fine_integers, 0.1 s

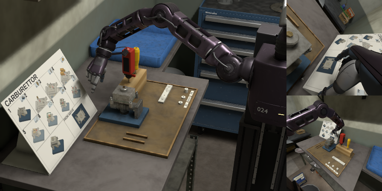R 97 -680 1041, 3 -17 -98, 100 10 2, 54, tips 13 -7 104, 13 84 104, 6 37 62, -9 34 56, -18 33 50. Base. Camera 1512 135 2002, -78 -34 -53, -41 91 1
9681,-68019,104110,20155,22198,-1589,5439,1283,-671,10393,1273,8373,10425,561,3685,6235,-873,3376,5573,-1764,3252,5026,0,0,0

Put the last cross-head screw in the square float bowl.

9817,-68020,102845,20151,22191,-1601,3424,1231,800,9220,1271,6925,9165,560,3682,6241,-835,3386,5540,-1730,3250,5023,0,-2,0
